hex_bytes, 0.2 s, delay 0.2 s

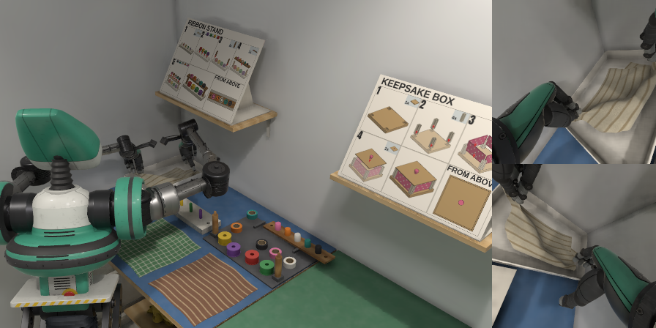R -223 1062 1982, 23 97 -4, -38 12 92, 80, tips 15 -1 125, 21 94 126, 4 94 126, -12 95 122, -27 94 108. L -428 1087 1973, 13 98 13, 18 10 -98, 0, tips 14 -46 123, 22 -48 125, 5 -49 125, -13 -47 122, -28 -48 110. Base. Camera 1165, 0 47 88, 100 -1 0

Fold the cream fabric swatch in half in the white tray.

81D88A8027E383B82B4B97FF85F8008007908007FF7848007FF79B80080377E814800800800800800800FEC800800800800800800800800800800800800800800800800800800
